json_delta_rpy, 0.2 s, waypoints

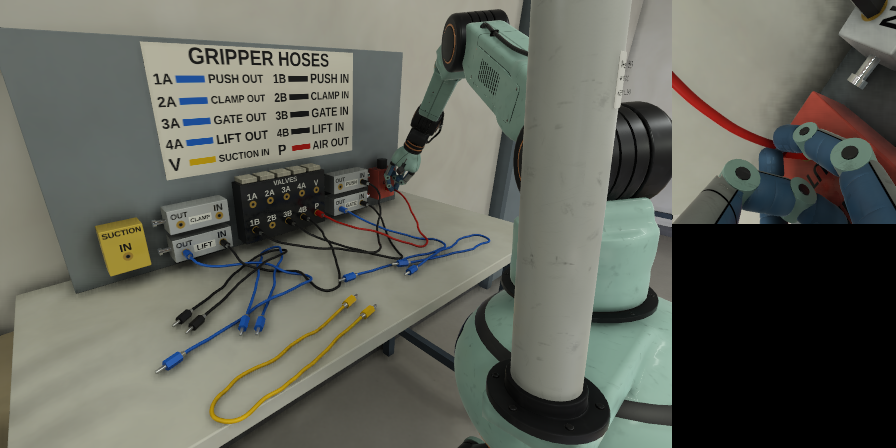R 605 -381 85, 45 1 -89, 89 0 45, 17, tips 0 28 100, 9 -5 145, -10 -5 146. Base. Camera -160 485 413, 72 -58 -37, -63 -78 -1

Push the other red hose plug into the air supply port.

{"arm": {"position": {"x": -1.4, "y": -0.4, "z": -0.9}, "rotation": {"roll": -0.2, "pitch": -0.6, "yaw": 0.0}, "grip": 0.10, "thumb": {"thumb_x": 0.0, "thumb_y": -0.1, "thumb_z": 0.1}, "index": {"index_x": -9.4, "index_y": 12.8, "index_z": -0.6}, "middle": {"middle_x": 7.9, "middle_y": 15.1, "middle_z": 0.3}}}
